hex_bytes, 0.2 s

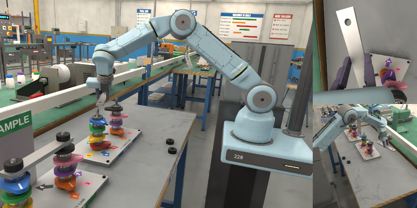R -205 268 1011, -3 94 34, 100 0 8, 29. Camera 404, 2 27 96, 100 -6 0

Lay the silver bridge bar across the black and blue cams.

63388064379F802914C18
